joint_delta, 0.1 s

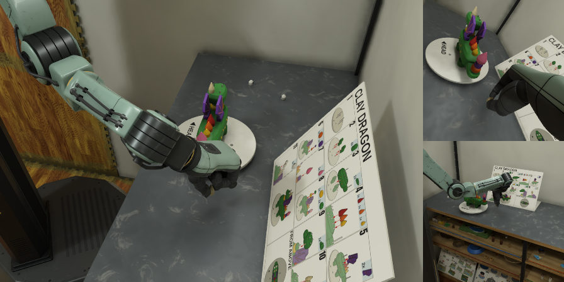R joints 67 32 65 37 -91 -79, 427 -493 69, 0 -1 -100, 97 26 0, 0, tips 20 44 149, 21 70 150, 8 53 80, -13 49 71. Torso joints 704. Base. Camera 251 -992 715, 24 68 -69, 94 -34 -1

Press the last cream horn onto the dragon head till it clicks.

R492501580499436556500t501512496i502488496m500500497r500500498 B500500500
